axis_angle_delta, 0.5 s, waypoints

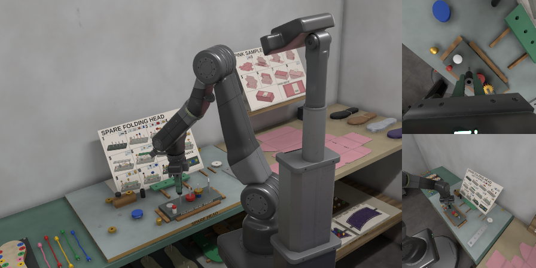R 403 173 917, 0 0 -100, 87 -48 0, 18. Base. Camera -876 551 1699, 86 -33 -39, -38 -92 -7

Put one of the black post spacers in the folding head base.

position: 0.0 0.0 -2.7; gripper: 0.0
base: 0.0 0.0 0.0
